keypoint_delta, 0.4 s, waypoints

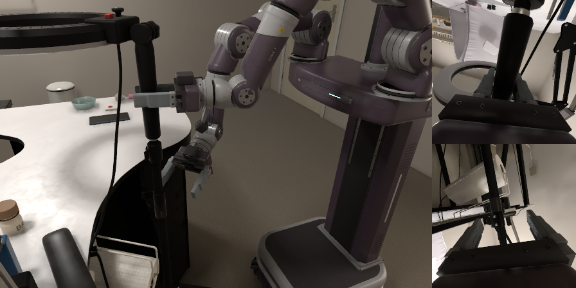R -100 482 666, -39 35 -85, 91 0 -41, 94. L -159 211 617, -99 0 -16, 16 0 -99, 41. Camera 1241, 0 47 88, 100 -1 0

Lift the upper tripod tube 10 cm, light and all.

R500501500500499500500499500 L500488501493498541506498461
